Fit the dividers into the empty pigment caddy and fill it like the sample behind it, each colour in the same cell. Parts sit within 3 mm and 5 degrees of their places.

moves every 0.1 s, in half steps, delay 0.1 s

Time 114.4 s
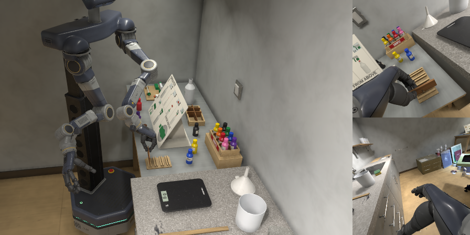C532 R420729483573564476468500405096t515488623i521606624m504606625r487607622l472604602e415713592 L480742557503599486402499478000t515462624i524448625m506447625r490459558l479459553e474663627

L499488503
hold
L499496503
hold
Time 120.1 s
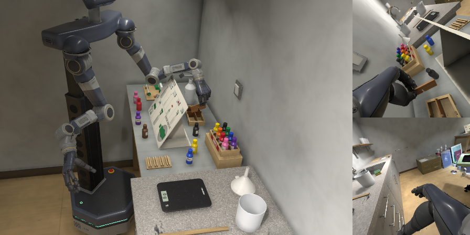C532 R420729483573564476468500405096t515488623i521606624m504606625r487607622l472604602e415713592 L552723648510600500467503594000t515462624i524448625m507447625r490458558l479459553e476704697

L505554556497520524500
L503550544499514519500
L501544527
L499536512500502504500
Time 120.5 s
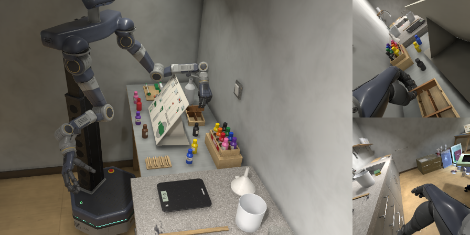C532 R419729483573564476468500405096t515488623i521606624m504606625r487607622l472604602e415713592 L553733659492600498481501598000t515462624i524448625m507447625r490458558l479459553e482698700

L498530505
L500522504
L501518506
L501518506
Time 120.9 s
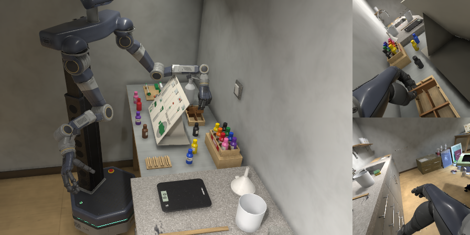C532 R419729482573564476468500405096t515488623i521606624m504606625r487607622l472604602e415713592 L553737660491600498482500598000t515462624i524448625m507447625r490458558l479459553e483697700

hold
hold
hold
Le497500515
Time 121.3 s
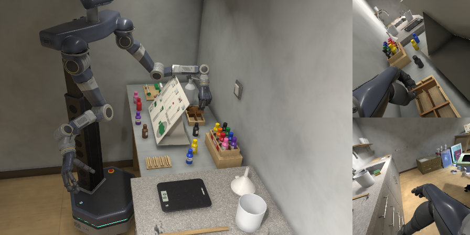C532 R419729483573564476468500405096t515488623i521606624m504606625r487607622l472604602e416713592 L553737660492600498482500598000t515462624i524448625m507447625r490458558l479459553e483698700

Le499494532
L500510504e501488540
Le504482541
Le504478541
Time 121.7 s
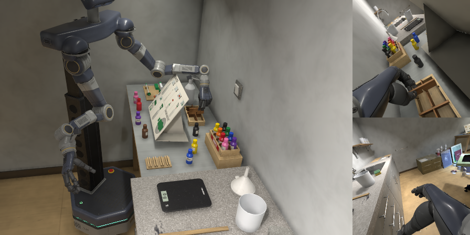C532 R419729483573564476468500405096t515488623i521606624m504606625r487607622l472604602e416714592 L553738661491600498482500598000t515462624i524447625m507447625r490458558l479459553e484696705

L496504502e506474540
Le509470538
Le511466537
Le513464534
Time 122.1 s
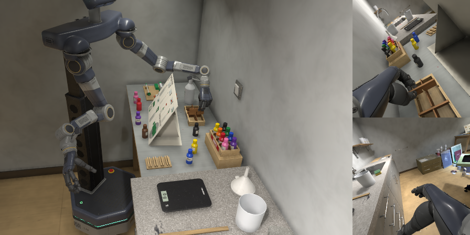C532 R420729483573564475468500405096t515488623i521606624m504606625r487607622l472604602e416714592 L553739661490599498482500598000t515462624i524448625m507447625r490458558l479459553e485691714

Lt500493498e514460531
Le517458527
Le517456523
Le518456520
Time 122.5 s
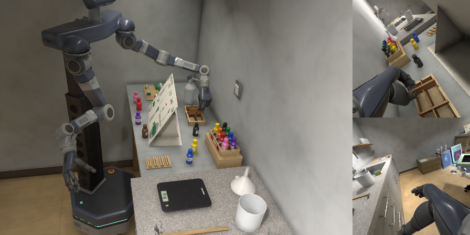C532 R420729483573564475468500405096t515488623i521606624m504606625r487607622l472604602e415714592 L553739661490599498482500598000t515462624i524448625m507447625r490458558l479459553e488682721

Le517454516
Le518454513
L497498499e520452507
Le520452503
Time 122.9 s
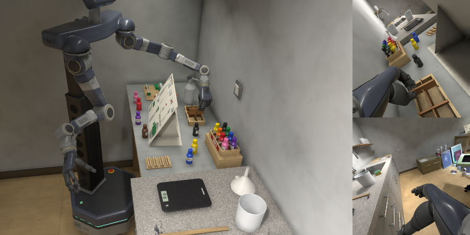C532 R420729483573564475468500405096t515488623i521606624m504606625r487607622l472604602e415714592 L553739661490599498482500598000t515462624i524448625m507447625r490458558l479459553e491672725

Le518458499
hold
hold
hold
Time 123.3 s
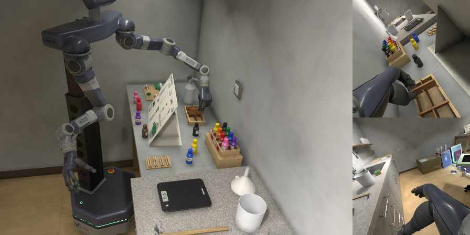C532 R420729483573564475468500405096t515488623i521606624m504606625r487607622l472604602e415714592 L553739661490599498482500598000t515462624i524448625m507447625r490458558l479459553e494664726

L494504501499500498500
L493508499499498494500
L493510499
L495512498500500496500
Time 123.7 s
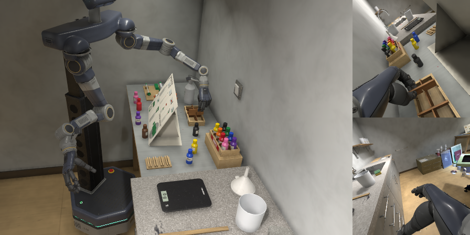C532 R420729483573564475468500405096t515488623i521606624m504606625r487607622l472604602e415714592 L552740661493600497481501598000t515462624i524448625m507447625r490458558l479459553e493665727

L497514499500500496500e499504498
L497514499500500496500
L496510500501500497500
L494508501
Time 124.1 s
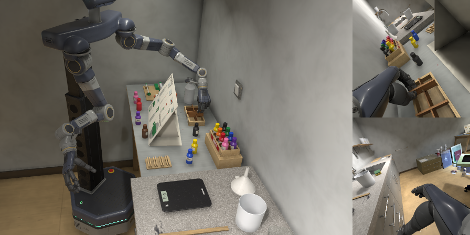C532 R420729483573564475468500405096t515488623i521606624m504606625r487607622l472604602e415714592 L552743660495600497481502598000t515462624i524448625m507447625r490458558l479459553e493666728

L496506500
L497504499499500503500
L499504498498500505500
L500504500499500507500
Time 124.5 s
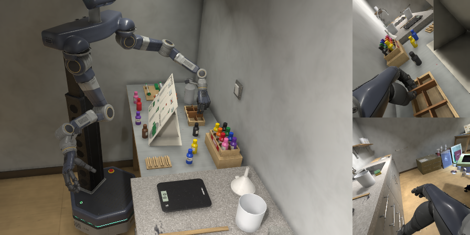C532 R420729483573564475468500405096t515488623i521606624m504606625r487607622l472604602e415714592 L552745660494600497481501598000t515462624i524448625m507447625r490458558l479459553e493667727

L500504500499500507500
L500502500498500505500
L501502502
hold
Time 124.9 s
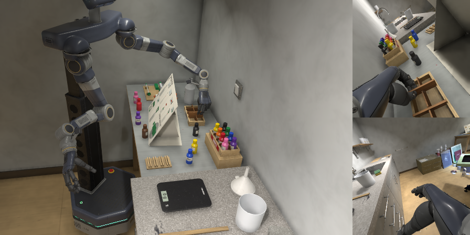C532 R420729483573564475468500405096t515488623i521606624m504606625r487607622l472604602e415714592 L552746660489599497481501598000t515462624i524448625m507447625r490458558l479459553e494668725

hold
hold
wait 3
L496498497
hold
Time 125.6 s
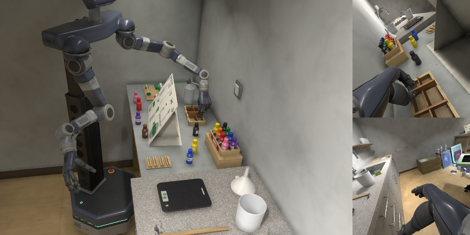C532 R420729483573564475468500405096t515488623i521606624m504606625r487607622l472604602e415714592 L553746661489599497481501598000t515462624i524448625m507446625r490458558l479459553e494668724

hold
hold
L497500499
L497502499t502492498
L497510499
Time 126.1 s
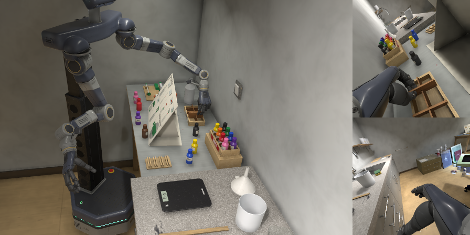C532 R420729483573564475468500405096t515488623i521606624m504606625r487607622l472604602e415714592 L552746660489599497481501598000t515462624i524448625m507447625r490458558l479459553e494668724

L497516499
L497518499
L497518499
L497516499
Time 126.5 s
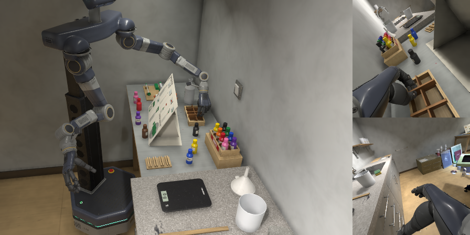C532 R420729483573564475468500405096t515488623i521606624m504606625r487607622l472604602e415714592 L553750660489599497481501598000t515462625i524448625m507446625r490458558l479459553e494670723

L497514499t501494498i499503499m500502499
L497508499t500498500i500501500m500501500
Lt500501500i500499500m500499500
Lt500502500i500497500m500497500
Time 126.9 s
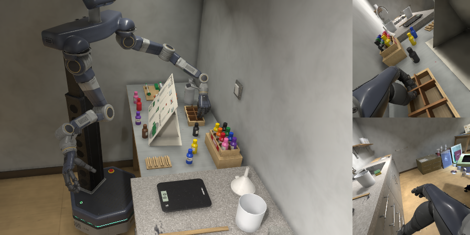C532 R420729483573564475468500405096t515488623i521606624m504606625r487607622l472604602e415714592 L552752660489599496481501598001t515463625i524447626m507446625r490458558l479459553e494672721

Lt500503500i500496500m500496500
Lt500504500i500495500m500495500
L498498501t500505499i500493500m500495500r500500503l500502502
Lt500502499i500495500r500500504l500501504
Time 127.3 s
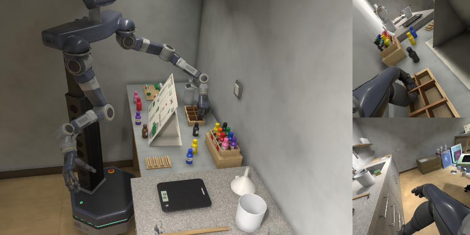C532 R420729483573564475468500405096t515488623i521606624m504606625r487607622l472604602e415714592 L552753660489599497481501598009t515467625i524443625m507442625r490458558l479459553e494672721

Lr500501503
Lr500500502l500500502
Lr500500502l500500502
Lr500500502
Lr500500502
Lr500500502l501500501
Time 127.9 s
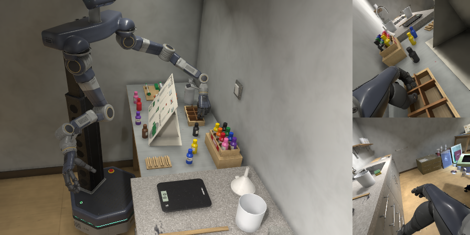C532 R420729483573564475468500405096t515488623i521606624m504606625r487607622l472604602e415714592 L552753660489599497481501598014t515468624i524439625m507439625r490459563l478460558e494672721

Lr500500502l501500501
L497496499
L497478499r500501501l500501501e506480506
L498460496t500504500i500495500m500495500r500501501
L496448480495502503500t500513500i500487500m500486500
L492444459489504508500
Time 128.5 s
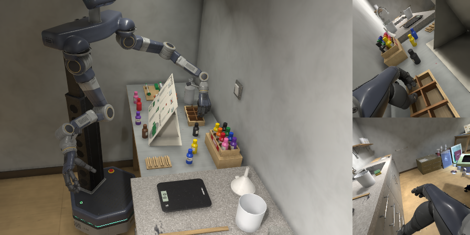C532 R420729483573564475468500405096t515488623i521606624m504606625r487607622l472604602e415714592 L553748660489599497481501598015t515469624i524438625m507438625r490460565l478461559e494669723

L487444434483506514500l501500500
L487446416477504517500t500503500
L486452406475502516500e519506456
L485456404476498515500e518504457
